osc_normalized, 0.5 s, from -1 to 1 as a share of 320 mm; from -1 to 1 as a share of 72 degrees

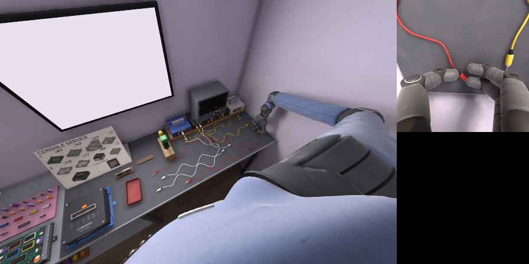R 519 -850 17, 0 -11 -99, 100 0 0, 16, tips 0 -20 159, 15 18 161, -15 19 160. Base. Head -29 52. Camera 120 -48 927, 54 -29 -79, -48 -88 0

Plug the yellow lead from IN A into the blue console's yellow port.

[0.104, 0.045, 0.092, 0.001, 0.000, 0.042, 0.78, 0.000, 0.000, 0.000, 0.000, 0.000, 0.000, 0.000, 0.000, 0.000, 0.000, 0.000, 0.000, 0.000, 0.000]
